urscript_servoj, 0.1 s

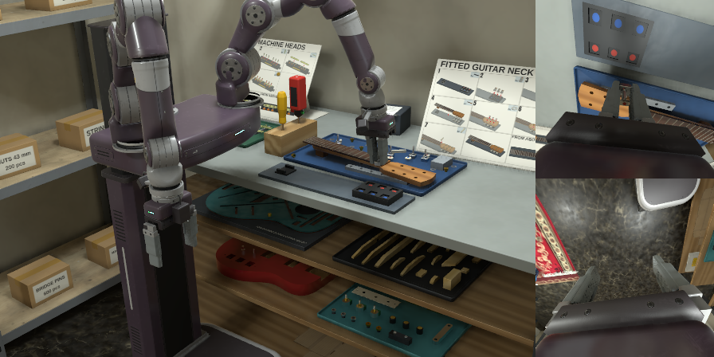R joints 32 25 22 124 0 9 -32, 301 -338 86, 0 0 -100, 0 100 0, 94. L joints 21 27 28 101 -9 18 76, 417 336 90, 7 8 -99, -100 1 -7, 20. Torso joints 742. Base. Camera 1249 -1196 767, -58 72 -39, 79 61 -5
servoj([0.5564, 0.4314, 0.3871, 2.1686, -0.0018, 0.1551, -0.5546]) # right
rq_move(0) # right
servoj([0.3660, 0.4787, 0.4873, 1.7665, -0.1500, 0.3127, 1.3345]) # left
rq_move(200) # left
set_torso([0.742])
set_base([0.000, 0.000, 0.0000])

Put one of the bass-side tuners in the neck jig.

servoj([0.5559, 0.4318, 0.3869, 2.1681, 0.0017, 0.1557, -0.5577]) # right
servoj([0.2794, 0.4369, 0.5358, 1.8077, -0.2297, 0.2529, 1.4653]) # left
rq_move(216) # left
set_base([0.000, 0.000, -0.0002])
